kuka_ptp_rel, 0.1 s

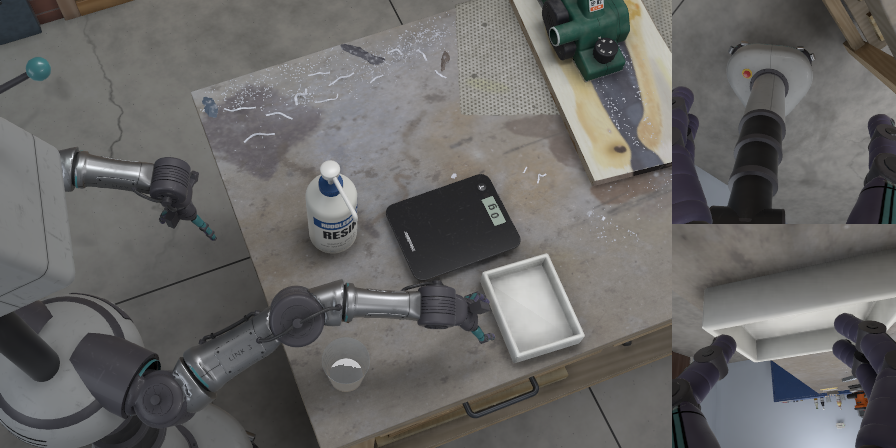R joints 108 29 -70 43 -110 48 74, 383 -596 78, 38 -46 -80, 82 57 6, 50, tips 0 -31 97, 8 30 97, -8 30 97. L joints 123 -1 69 78 128 79 -21, 323 -43 101, 0 0 -100, 0 -100 0, 83, tips 0 50 96, 8 -49 97, -8 -49 97. Torso joints 293. Camera -175 -587 1519, 39 19 -90, 41 -91 -2

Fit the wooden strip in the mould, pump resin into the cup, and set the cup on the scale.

R: PTP_REL {A1 -0.77, A2 0.54, A3 1.57, A4 -0.46, A5 2.13, A6 -4.25, A7 -2.39}
R: GRIP(50.0)
L: PTP_REL {A1 0.03, A2 0.04, A3 0.01, A4 0.08, A5 0.00, A6 -0.02, A7 0.03}
